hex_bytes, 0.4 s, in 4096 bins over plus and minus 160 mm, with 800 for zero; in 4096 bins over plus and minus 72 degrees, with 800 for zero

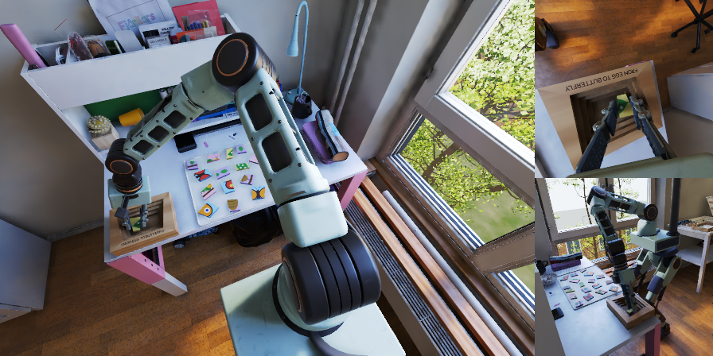R -416 684 309, -29 94 -16, -87 -33 -37, 28. Base. Head -22 55. Camera 729, 0 82 57, 100 0 0

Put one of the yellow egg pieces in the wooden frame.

81A7E88437F97C47F9D2D800800800800800
